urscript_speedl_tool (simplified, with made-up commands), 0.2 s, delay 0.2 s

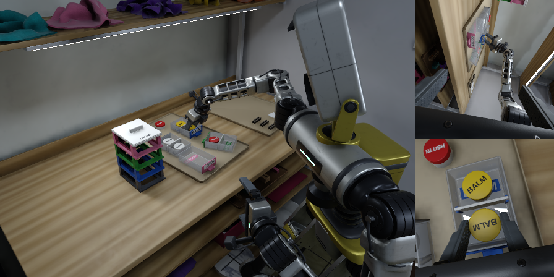R -72 701 1223, -37 88 30, 65 0 76, 46. L 105 592 629, -24 17 96, -4 -99 17, 110. Base. Camera 738, 0 53 85, 100 -1 0

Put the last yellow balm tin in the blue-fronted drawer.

right: speedl(in_tool([0.000, 0.000, 0.000, 0.00, 0.00, 0.00]), a=5)
right: rq_move(126)
left: speedl(in_tool([0.000, 0.000, 0.000, 0.00, 0.00, 0.00]), a=5)
left: rq_move(0)
set_base([0.000, 0.000, 0.00])
